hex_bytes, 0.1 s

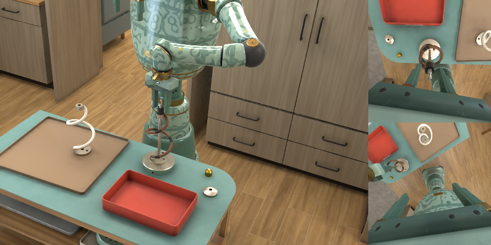R -167 590 1632, 0 100 0, -75 0 66, 110. L -31 845 1408, 0 100 0, -80 0 59, 42. Base. Camera 1108, 3 54 84, 100 -6 0

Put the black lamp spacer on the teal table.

8008008008008008000008018018218008008009EE800800800
